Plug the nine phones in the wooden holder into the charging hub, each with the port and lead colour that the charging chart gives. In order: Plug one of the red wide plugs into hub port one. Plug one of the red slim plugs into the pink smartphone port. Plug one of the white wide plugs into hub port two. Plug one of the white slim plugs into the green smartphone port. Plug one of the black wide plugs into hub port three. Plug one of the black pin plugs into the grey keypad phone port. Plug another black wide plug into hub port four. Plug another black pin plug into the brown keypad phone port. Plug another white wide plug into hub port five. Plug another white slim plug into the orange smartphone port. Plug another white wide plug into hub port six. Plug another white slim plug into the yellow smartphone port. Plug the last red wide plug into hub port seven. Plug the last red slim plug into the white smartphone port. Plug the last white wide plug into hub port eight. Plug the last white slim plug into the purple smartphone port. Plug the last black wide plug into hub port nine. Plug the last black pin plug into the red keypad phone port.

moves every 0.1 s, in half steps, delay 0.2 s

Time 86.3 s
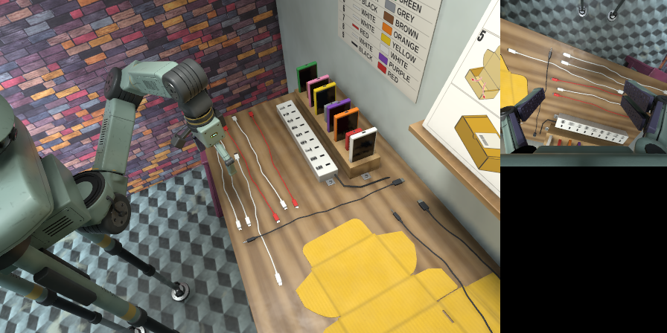C548 R452644388500600500439500579120e387613442

hold
B503502497
B510508488
B519516476
B529524464
B537530456
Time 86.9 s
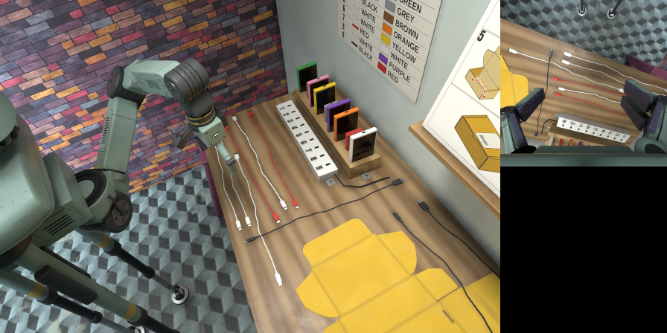C548 R455644388500600500442500582120e392613444

B542534449
B546536444
B547536443
B545535445
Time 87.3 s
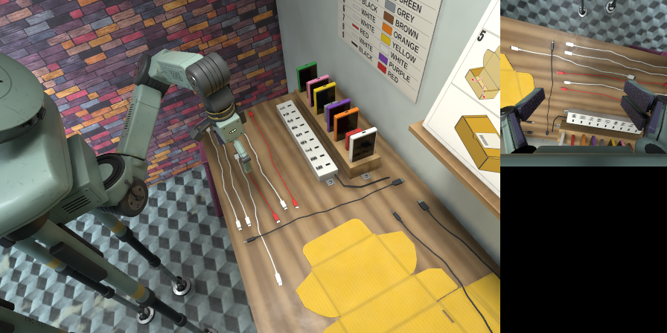C548 R468644390500600500454500589120e413613454

B540532451
B535528457
B528522466
B517514478
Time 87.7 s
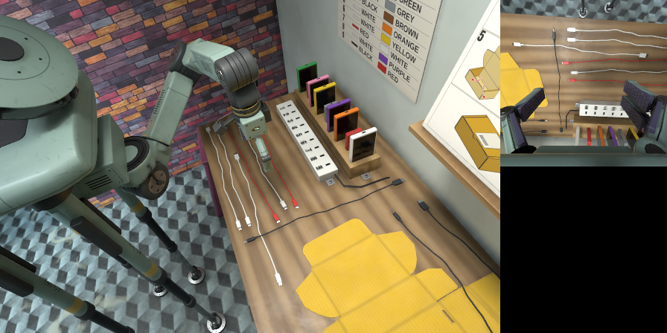C548 R481644389500600500468500595120e437613461

B507506490
hold
hold
hold
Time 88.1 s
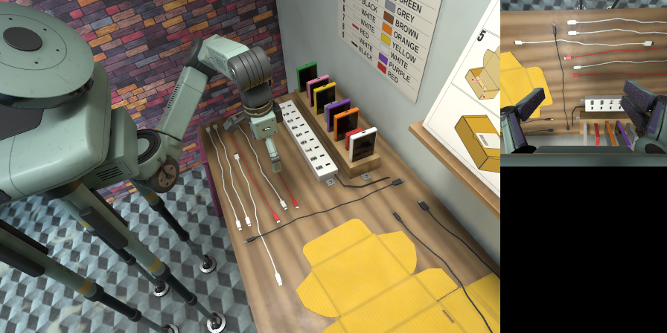C548 R485644388500600500472500596120e443613462

hold
hold
R500490500e500490500
R500474500e500474500
R500458500e500460500
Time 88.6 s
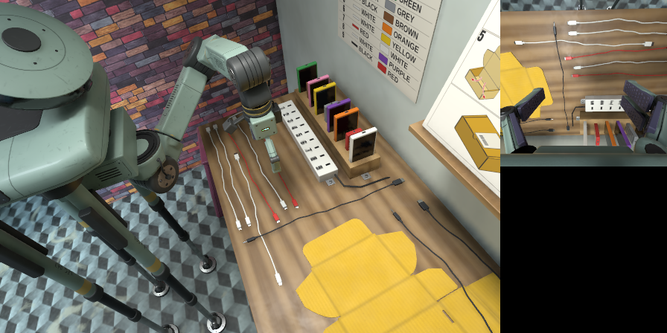C548 R485643388500600500472500596120e443613462

R500454500e500456500
R500456500e500456500
R500468500e500464500
R500484500e500480500
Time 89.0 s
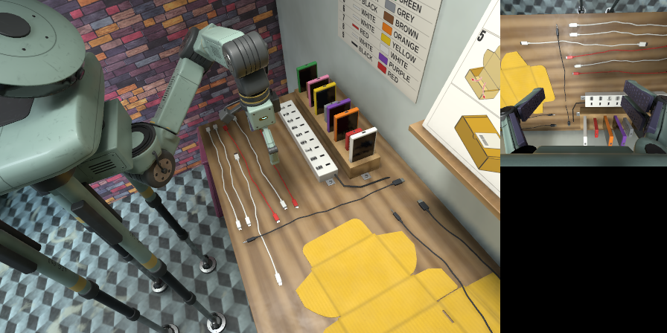C548 R485634388500600500472500596120e443604462

hold
R500500500
hold
hold
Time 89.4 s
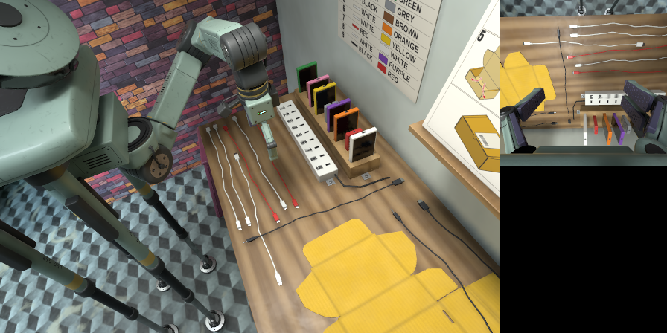C548 R485632388500600500472500596120e443601462

R500502513500484500500
R503504529500464500500
R506508545500440500500
R507510554500424500500e454496523
R506512563500414500500e457506526
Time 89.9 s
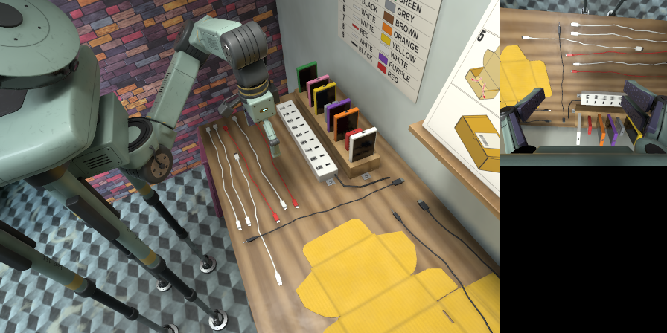C548 R485633392500600500456500590120e438600464

R509512566500412500500
R509512566500414500500e453496519
R508512564500414500500e462506520
R508514564500412500500e459502517
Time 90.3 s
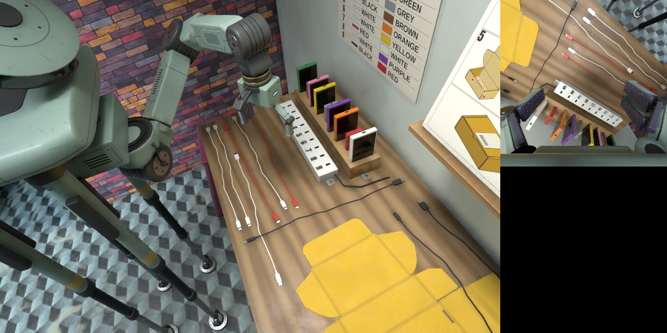C548 R487635405500600500412500548120e428600470

R508514564501412502500e465504514
R508512564503412500500e469506513
R509512566502412499500e468506512
R508512564502414499500e473512512
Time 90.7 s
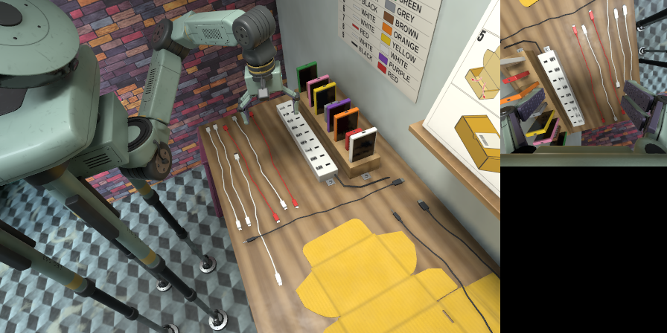C548 R489638418499600500401499485120e421601473

R508510564500414500500e474506509
R508512564500412500500e469494503
R508512564500412500500e477504507
R508512562502414499500e482508507
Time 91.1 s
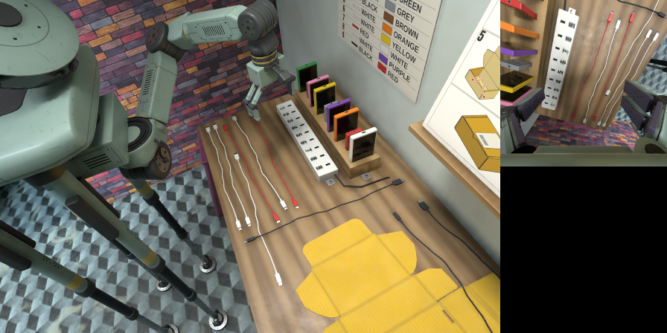C548 R491640432500600499430500429120e414602475

R510514565503414500500e483502504
R508512562501416502500e488510508
R506510560500420500500e490510506
R505510549502434499500e488502502
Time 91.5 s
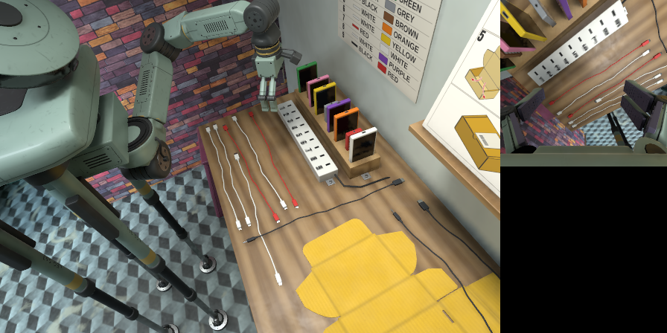C548 R493643445500600500485500401120e411604477

R503506531502458499500e489492496
R503502516502478499500
hold
hold
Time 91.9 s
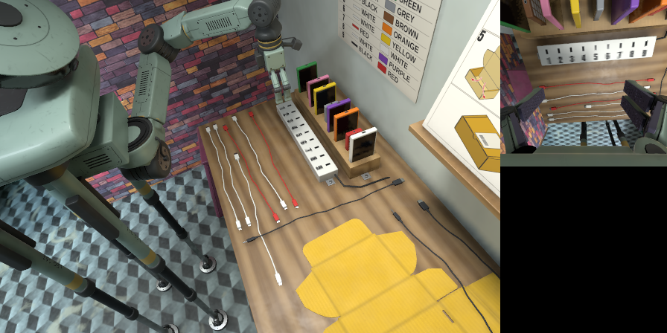C548 R494645454500600500527500404120e409604477

hold
hold
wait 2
R488504510500482500460
R474510525500464500460e470502505
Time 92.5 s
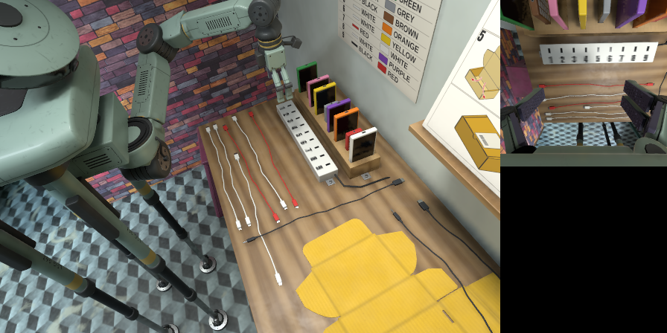C548 R494645455500600500528500404120e409603477

R458516543500442500460e455524515
R447522555498426501460e441522514
R441526560498418501460e434518509
R440526562500414500460e433522507
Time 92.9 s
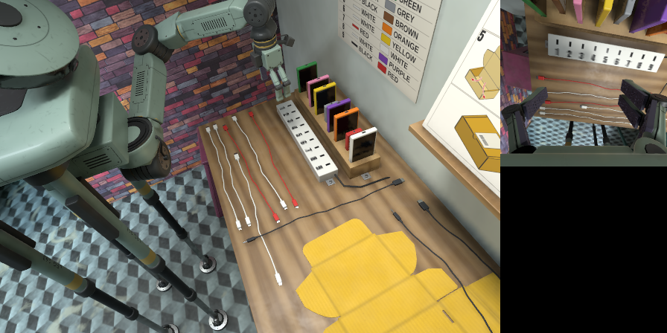C548 R488647461500600500556500417106e400606479

R441526560500414500460e433520502
R441526563500414500466
R440526562500414500500
R441532558500418500500e442512494
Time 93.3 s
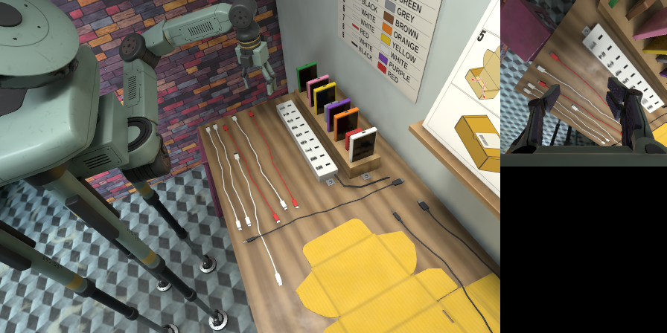C548 R476653474500600500594499466070e385609479

R449558551500428503500e453542506
R458586543500440503500e461552510
R477604525500464500500
R489602509502486499500
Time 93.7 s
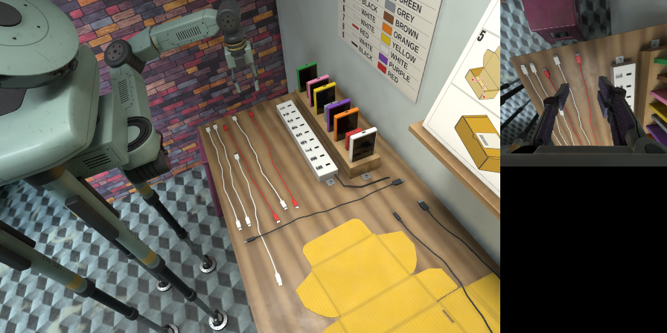C548 R464663486500600499598500522050e374616479

R498588501
R500564500
R502530499500500500500
R500508500
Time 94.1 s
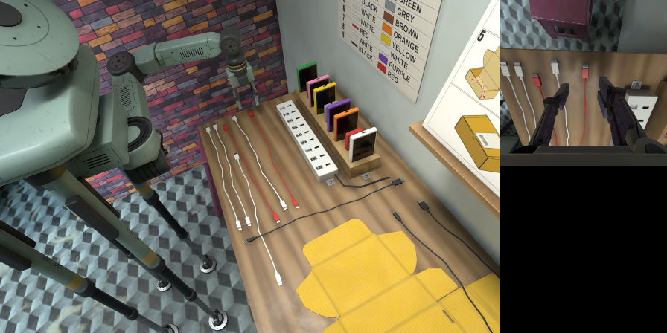C548 R462683489500600499595500533050e372623481

hold
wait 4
R500512500500502500474
R502524499500504500500
R504530499
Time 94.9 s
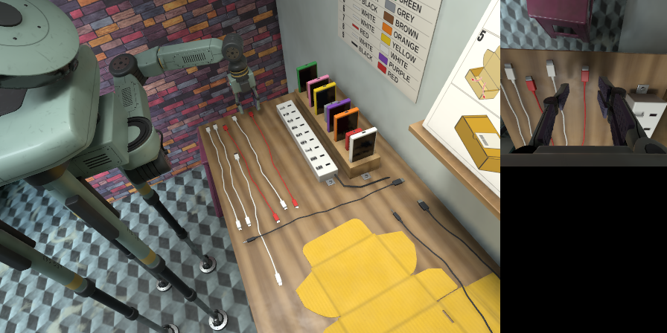C548 R462685488500600499595500533050e372624481

R503526500503504500500
R500516500
hold
R500512500
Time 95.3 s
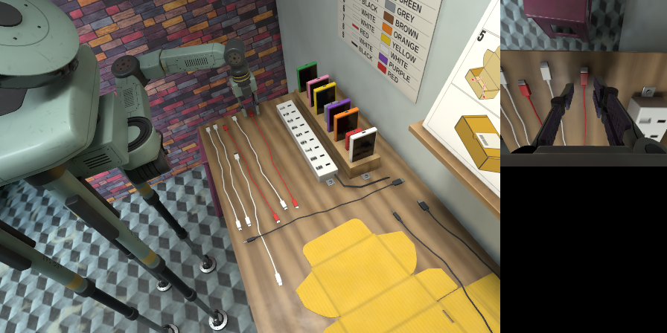C548 R463691488500600500595500530025e373626482

R500520500500500500488
R500518500
hold
hold
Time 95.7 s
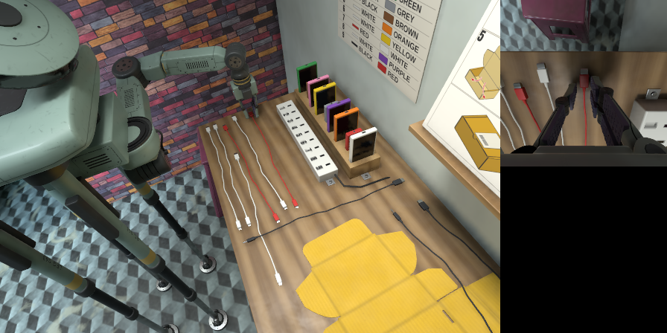C548 R463694488500600501595500530022e373628482

hold
hold
R500472500500500500496
R500440500
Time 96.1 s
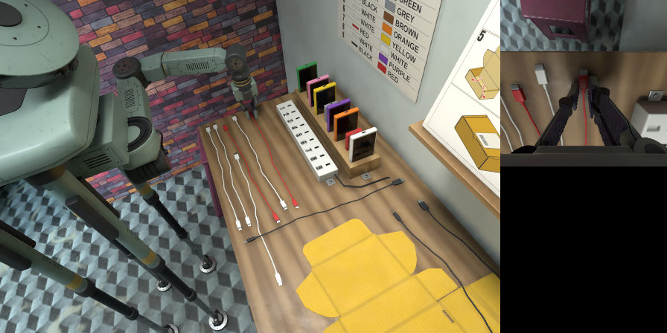C548 R463694488500600501595500530015e373628482

R500406500
R503384497498504501500
R515384484498528501500e518458493
R527408470498554501500e531478503
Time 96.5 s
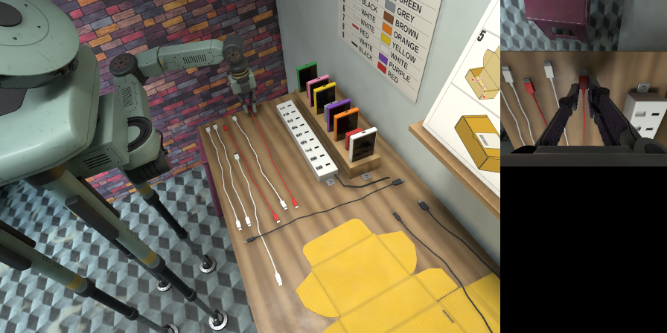C548 R463679488500600501596499529015e373619480

R538446458500576500500
R541482452500584500500
R544500447498590501500
R544502447498590501500
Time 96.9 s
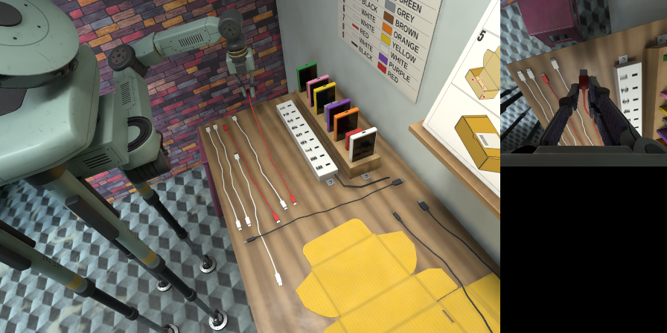C548 R468663482500600501599500489015e380617481

R543502448500592500500
R542504451500590500500
R541520452499586498500e546506505
R539544454499580498500e538508505
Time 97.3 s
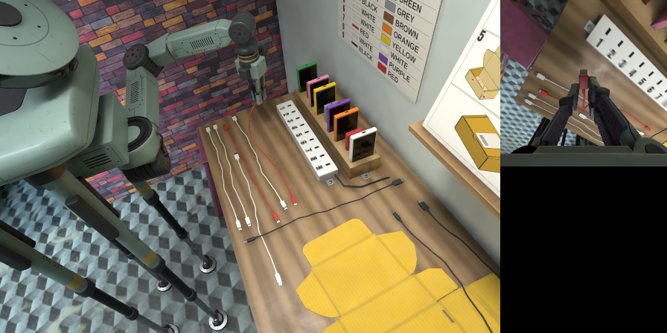C548 R477663471500600500572500430015e391621484

R525576471500552500500
R512598487500524500500
R503592497499508498500
R499564498
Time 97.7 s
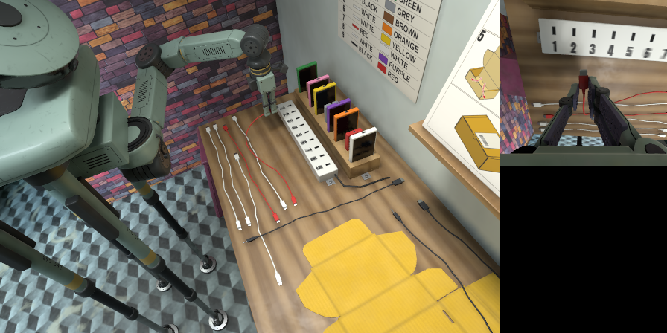C548 R484675463499600500532501405015e398626485

R499534498
R500512500
hold
hold
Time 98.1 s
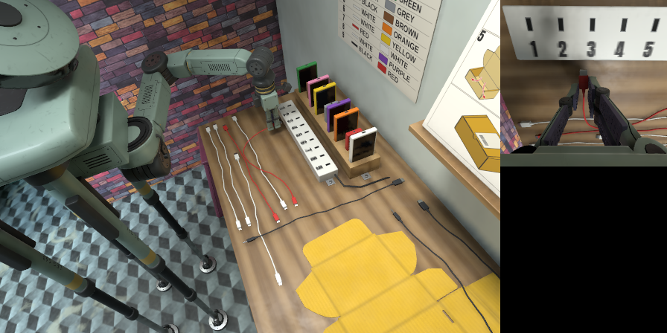C548 R484687462500600500530500405015e397630486

hold
hold
hold
hold
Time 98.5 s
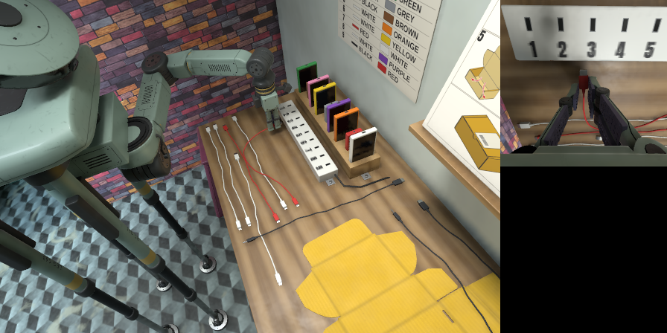C548 R484687462500600500530500405015e397630486

hold
hold
R508504504
R518506506
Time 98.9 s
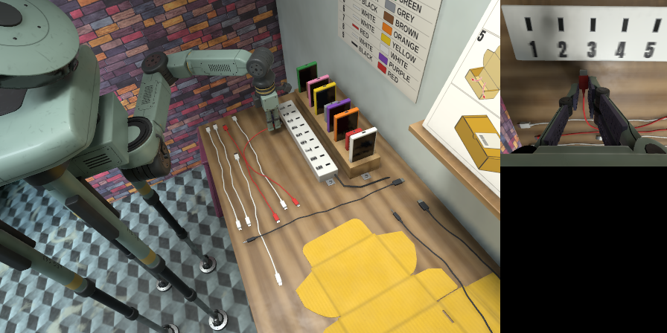C548 R484687463500600500530500405015e397630486

R521506506
R517500504
R511492504
R511482504
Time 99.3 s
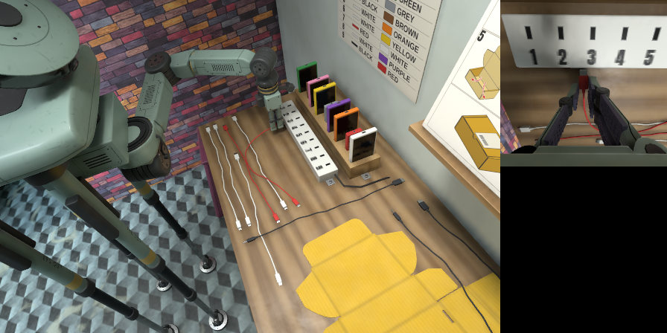C548 R487688463500600500530500405015e400631486

R515478505
R518478506
R519484507
R522486507
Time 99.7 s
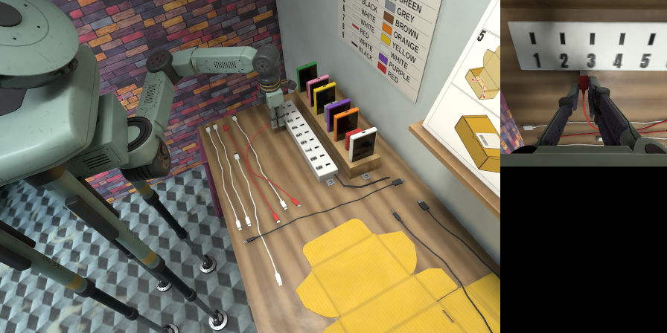C548 R488685464499600499530500405016e402629486

R522490507
R521492506
R514496504
R504496502502500499490
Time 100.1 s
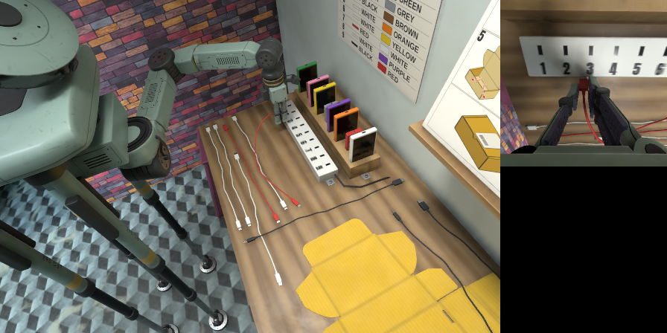C548 R492682465499600500530500405015e405628486

R496482498
R489462496502502499500
R486438499500514500500
R488430505498532501500
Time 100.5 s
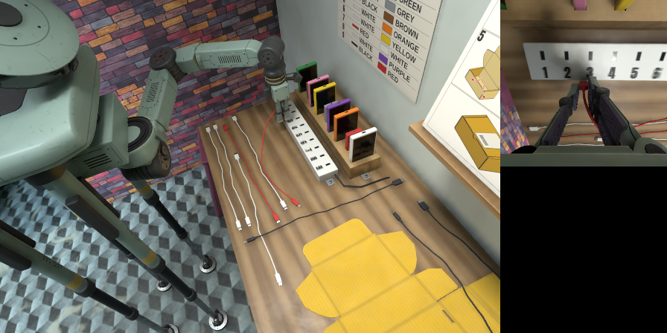C548 R493679465500600500530500405015e405626485

R501448517500558503500
R515478527501580504500e521496497
R524496532501588504500e527490495
R526498533501590504500e526496496
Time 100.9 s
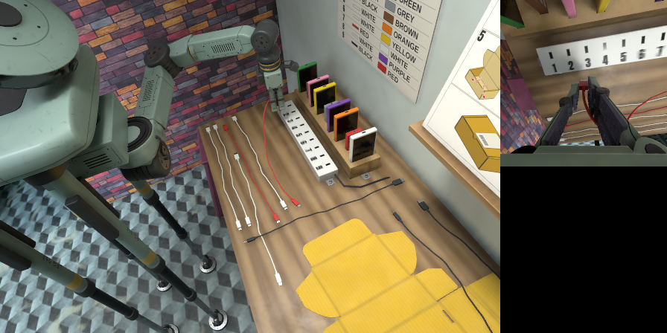C548 R492668467500600500500500400014e406623484

R526496533501594502500e530504498
R526496533501594502500e523496496
R526496533504592502500e520484493
R523498533504586502500e517494496
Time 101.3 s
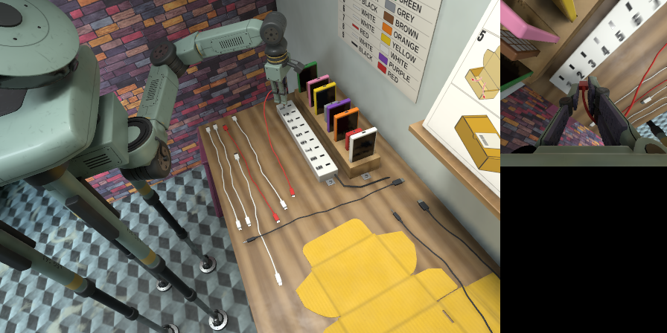C548 R497667474498600502438500421014e411622484

R512518539503568500500e505514503
R502540546500544500500
R494548542500520500500
R492542533
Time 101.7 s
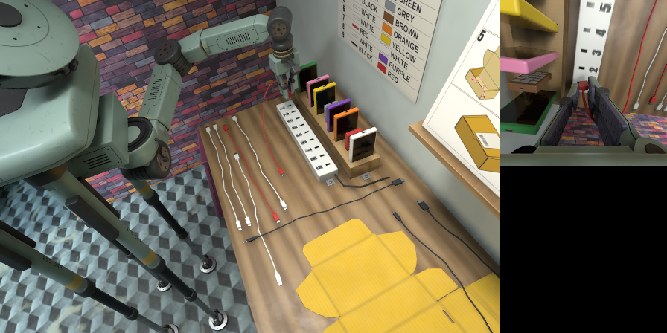C548 R501669482498600505407500464014e413624484

R494524518
R498508507502500499500
hold
R499500498
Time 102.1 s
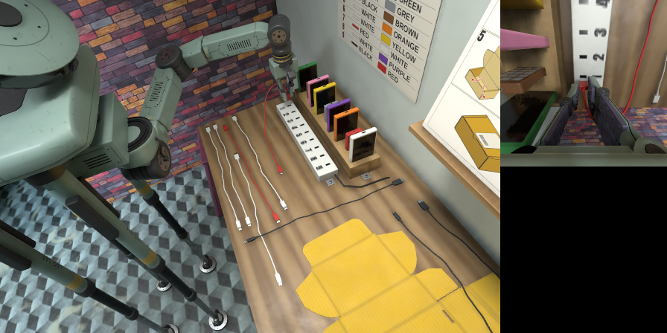C548 R500676488499600505405500469014e411627485

hold
hold
hold
R502502499498500501500
R502506499494500500500
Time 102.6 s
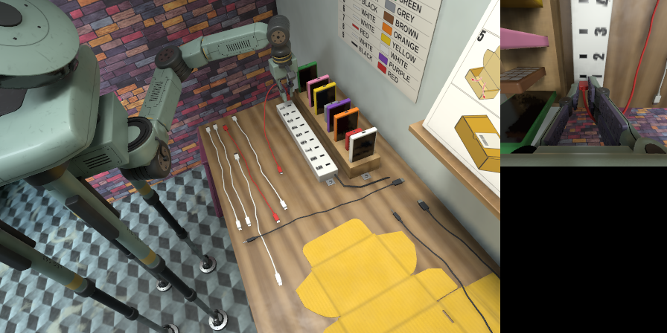C548 R500676488499600505405501470014e411627485

R502510499493500498500
R500512500493500498500
R502512499494500500500
R502512499496500498500
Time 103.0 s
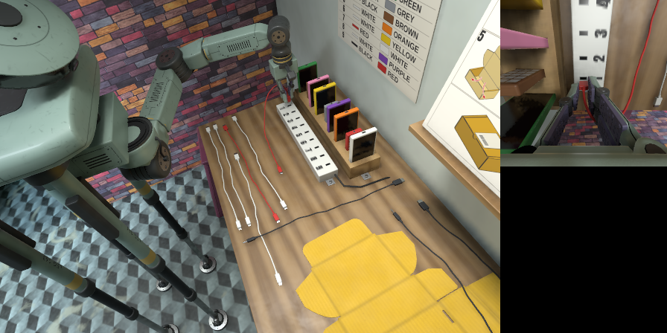C548 R500678487500600501405500470014e411629485

R500512500497500500500
R498512501
R500512500
R500514500
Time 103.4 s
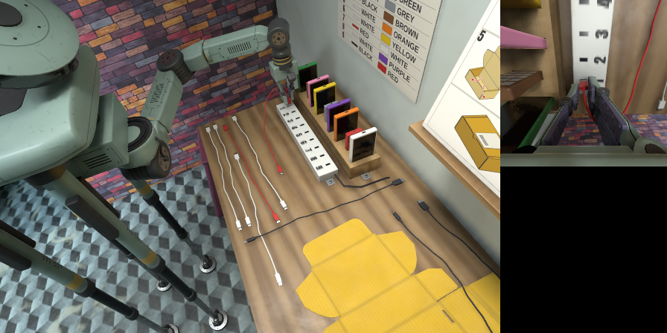C548 R500680487500600499405499470014e411630485

R500518500
R500520500
R500520500
hold
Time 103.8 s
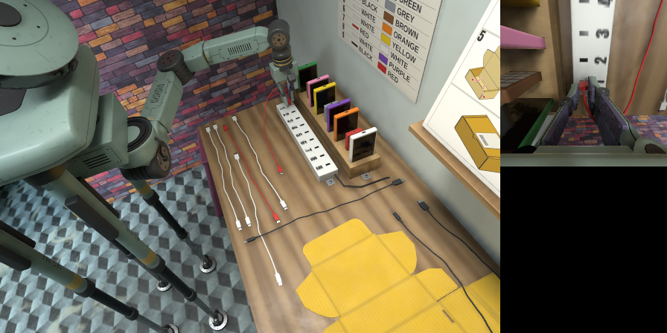C548 R500681487500600499405500469014e411631486

hold
R500504500
R500498500
hold
hold
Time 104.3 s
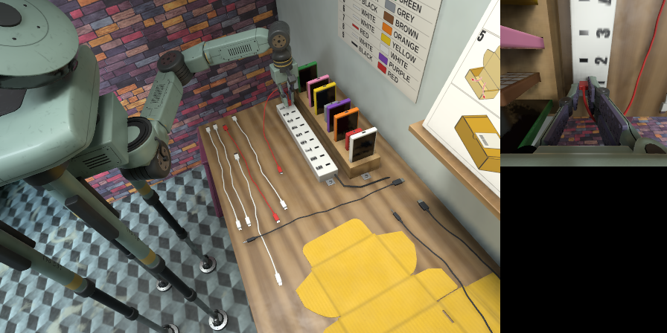C548 R500682487500600499405499470014e411631486

hold
R500498500500500500513
hold
R500498500
hold
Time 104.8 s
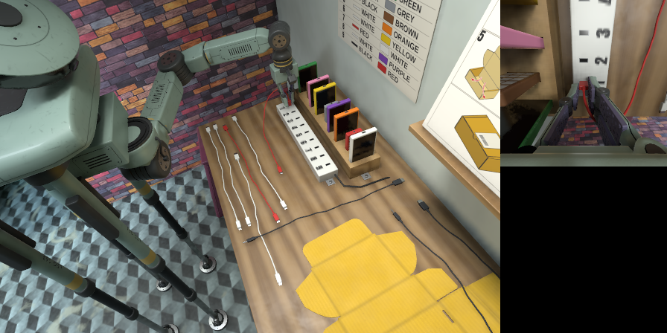C548 R500682487500600499405499470019e411631486

hold
hold
R507490478
R515476456
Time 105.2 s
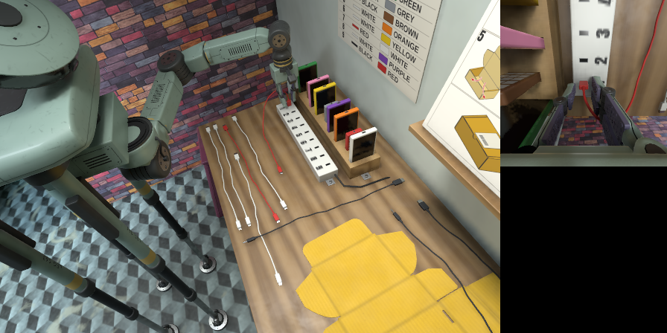C548 R500682487500600499405499469028e411631486

R518448448
R514420449500500500518
R501402449
R488404437501500502500
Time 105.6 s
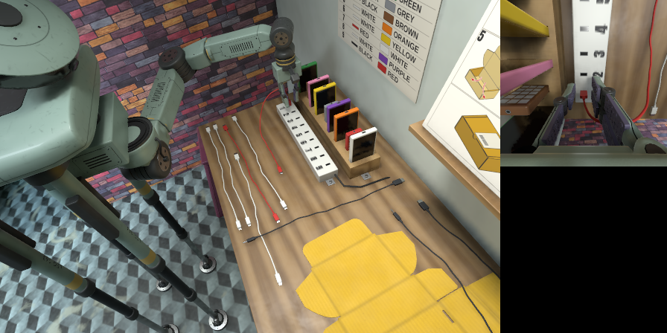C548 R503672478500600499405500469028e414626484

R475440411
R465474385
R463498376
R462502372
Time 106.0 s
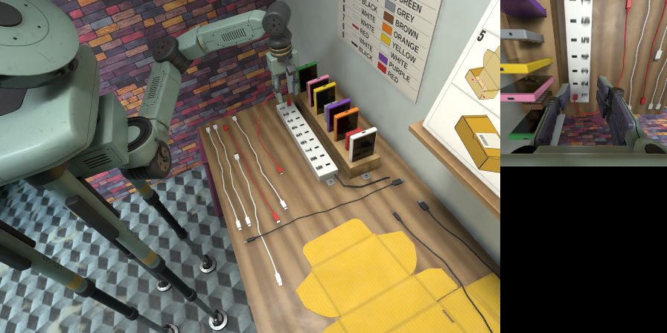C548 R498658460500600500405500469046e413617482

R461504371498502501500
R461510373
R466536389
R474566414497500500500
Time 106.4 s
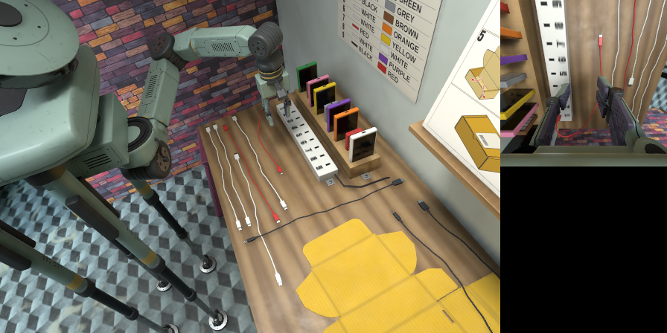C548 R490659433500600501405500470046e415613480

R484592448
R493602477
R496590493
R499564498
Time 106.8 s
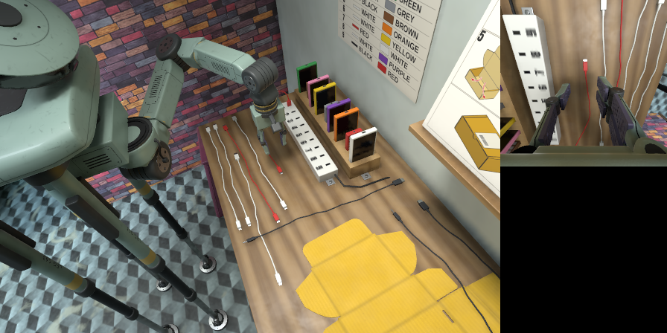C548 R486676421500600500405500470046e419618481

R500534500
R502512499
R500502500
hold
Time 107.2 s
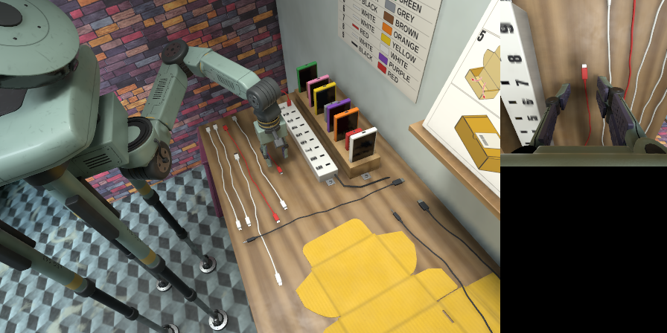C548 R486685421500600500405499470046e419622482

hold
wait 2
R499512498500496500473
R499526496500492500500
R499530496500492500500
